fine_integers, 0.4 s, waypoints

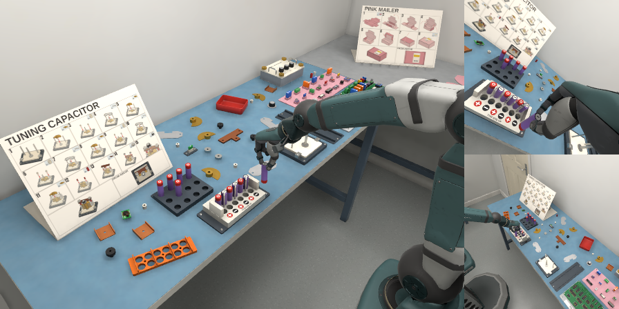R 507 -164 158, 0 0 -100, 93 -37 0, 6, tips 16 31 124, 16 61 126, 6 44 70. Base. Camera 183 582 797, 40 -69 -60, -85 -52 3
50676,-16365,15817,25984,17652,-74,609,1582,3133,12406,1565,6131,12558,628,4354,7040,0,0,0

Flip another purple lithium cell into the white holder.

50759,-16242,15839,26043,17641,-55,0,1580,3419,12331,1625,5798,12567,617,4334,7092,0,0,0
